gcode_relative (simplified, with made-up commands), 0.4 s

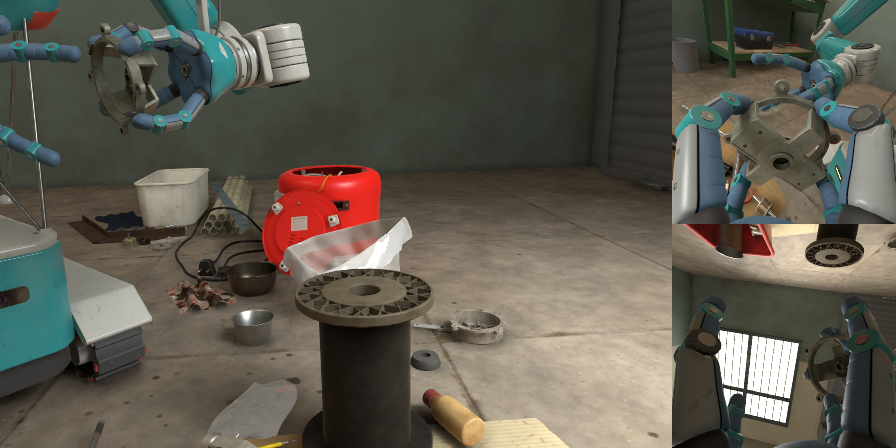R 454 13 418, 79 55 -27, -33 75 57, 126, tips 0 -73 123, 72 0 123, 0 72 123, -72 0 123. L 451 106 434, -4 -99 -14, -59 -9 80, 78, tips 0 44 123, 47 0 123, 0 -47 123, -45 0 122. Camera 989 -177 413, -65 72 -23, 75 66 -3

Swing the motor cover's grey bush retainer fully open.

T1 G91 G1 X22.7 Y22.7 Z-3.7 A0.2 B-3.1 C-1.0 S126.1
T2 G91 G1 X0.0 Y0.0 Z0.0 A0.0 B0.0 C0.0 S63.5
T2 M100 (index) 0.3 -1.0 -0.3
T2 M100 (middle) 0.0 0.0 -1.0
T2 M100 (ring) 0.6 -1.0 1.7
